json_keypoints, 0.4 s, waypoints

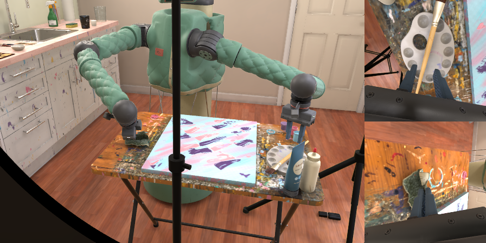R 709 257 52, -53 -36 -76, -63 -43 64, 3. L 441 835 95, 0 0 -100, -14 -99 0, 36. Camera 1556 1085 667, -74 -51 -43, -57 82 0
{"right": {"points": [772.9, 300.2, 144.0, 716.4, 261.7, 44.7, 701.6, 251.8, 59.7]}, "left": {"points": [441.0, 835.4, 215.3, 437.1, 807.8, 95.4, 445.0, 862.9, 95.3]}}

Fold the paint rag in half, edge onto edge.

{"right": {"points": [777.0, 303.2, 140.7, 716.9, 262.4, 44.7, 704.5, 254.0, 58.1]}, "left": {"points": [440.5, 835.0, 216.2, 436.6, 807.4, 96.2, 444.5, 862.6, 96.2]}}
